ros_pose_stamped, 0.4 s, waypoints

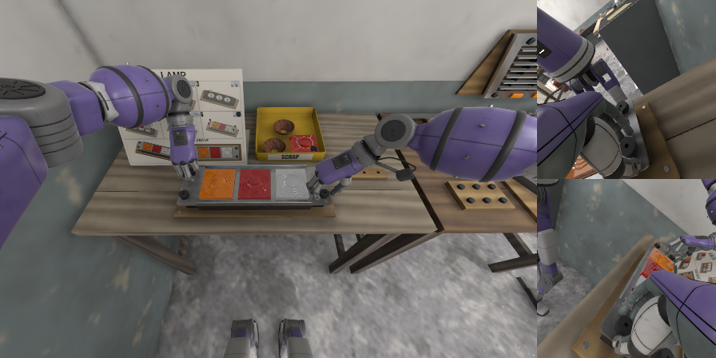R 389 -159 59, 1 0 -100, -9 100 0, 29, tips 15 25 123, 24 69 126, 6 69 125, -10 43 55. L 467 237 57, 0 0 -100, 99 16 0, 32, tips 15 -23 124, 23 -71 125, 6 -69 125, -10 -42 60. Base. Head 0 54. Camera 109 -1 515, 58 0 -81, 0 -100 0
right_pose: {position: {x: 0.3889, y: -0.1591, z: 0.0592}, orientation: {x: -0.047, y: 0.999, z: -0.001, w: 0.003}}
right_gripper: {position: 0.0293}
right_thumb: {thumb_x: 0.0154, thumb_y: 0.0247, thumb_z: 0.1234}
right_index: {index_x: 0.0241, index_y: 0.0690, index_z: 0.1255}
right_middle: {middle_x: 0.0060, middle_y: 0.0690, middle_z: 0.1248}
right_ring: {ring_x: -0.0100, ring_y: 0.0431, ring_z: 0.0554}
left_pose: {position: {x: 0.4674, y: 0.2371, z: 0.0568}, orientation: {x: 0.649, y: 0.761, z: 0.000, w: 0.001}}
left_gripper: {position: 0.0321}
left_thumb: {thumb_x: 0.0147, thumb_y: -0.0229, thumb_z: 0.1240}
left_index: {index_x: 0.0233, index_y: -0.0706, index_z: 0.1249}
left_middle: {middle_x: 0.0055, middle_y: -0.0694, middle_z: 0.1250}
left_ring: {ring_x: -0.0098, ring_y: -0.0416, ring_z: 0.0599}
base: {forward: 0.0000, left: 0.0000, turn_left: 0.000}
head: {pan: -0.001, tilt: 0.948}

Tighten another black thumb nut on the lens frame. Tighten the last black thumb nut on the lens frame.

right_pose: {position: {x: 0.3889, y: -0.1575, z: 0.0585}, orientation: {x: -0.491, y: 0.871, z: -0.001, w: 0.000}}
right_gripper: {position: 0.0315}
right_thumb: {thumb_x: 0.0154, thumb_y: 0.0236, thumb_z: 0.1244}
right_index: {index_x: 0.0241, index_y: 0.0699, index_z: 0.1256}
right_middle: {middle_x: 0.0060, middle_y: 0.0700, middle_z: 0.1248}
right_ring: {ring_x: -0.0099, ring_y: 0.0399, ring_z: 0.0650}
left_pose: {position: {x: 0.4676, y: 0.2377, z: 0.0570}, orientation: {x: 0.256, y: 0.967, z: -0.001, w: 0.001}}
left_gripper: {position: 0.0335}
left_thumb: {thumb_x: 0.0148, thumb_y: -0.0221, thumb_z: 0.1238}
left_index: {index_x: 0.0233, index_y: -0.0713, index_z: 0.1249}
left_middle: {middle_x: 0.0060, middle_y: -0.0703, middle_z: 0.1250}
left_ring: {ring_x: -0.0098, ring_y: -0.0406, ring_z: 0.0649}
base: {forward: 0.0001, left: -0.0001, turn_left: 0.000}
head: {pan: -0.001, tilt: 0.946}
